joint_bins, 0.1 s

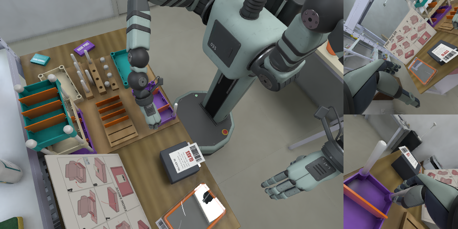R joints 114 8 53 90 16 -22 -76, 472 78 860, -3 0 -100, 10 100 -1, 6, tips 11 28 105, 18 47 106, 3 45 105, -10 41 102. L joints 160 -3 -86 109 -76 -30 -19, 340 447 1118, 0 0 -100, -100 0 0, 81, tips 13 10 103, 18 -89 104, 3 -89 105, -11 -90 102. Torso joints 651. Base. Camera 631 345 1576, -30 -33 -90, -84 54 8

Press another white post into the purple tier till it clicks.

126 128 127 128 127 129 127 23 128 128 128 128 128 128 128 128 128 128 128 128 128 128 128 128 128 128 128 255 128 128 128 128 128 128 128 128 128 128 128 128 128 128 128 128
